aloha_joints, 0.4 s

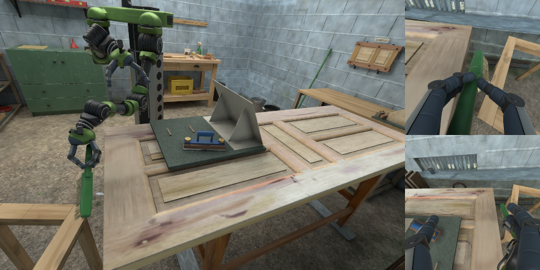R joints -51 73 43 48 -73 67, 559 505 1160, 44 69 -57, 84 -54 0, 124, tips 0 -71 146, 12 70 147, -12 70 146. L joints 16 31 79 9 -51 105, 775 475 879, 44 65 -62, 81 -59 -4, 8, tips 0 14 144, 12 -4 143, -12 -17 146. Torso joints 496. Base. Camera 1093 1066 1373, -79 -34 -51, -44 89 10
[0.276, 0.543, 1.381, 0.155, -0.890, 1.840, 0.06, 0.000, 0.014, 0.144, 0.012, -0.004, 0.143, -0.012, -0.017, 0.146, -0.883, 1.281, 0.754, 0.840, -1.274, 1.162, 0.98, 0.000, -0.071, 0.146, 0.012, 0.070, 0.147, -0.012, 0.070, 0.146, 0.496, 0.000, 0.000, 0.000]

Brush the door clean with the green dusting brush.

[0.499, 0.258, 1.874, 0.346, -1.137, 1.671, 0.00, 0.000, -0.008, 0.133, 0.012, 0.001, 0.139, -0.012, 0.012, 0.129, -0.883, 1.280, 0.756, 0.840, -1.274, 1.163, 0.98, 0.000, -0.071, 0.146, 0.012, 0.070, 0.146, -0.012, 0.070, 0.146, 0.496, 0.000, 0.000, 0.000]
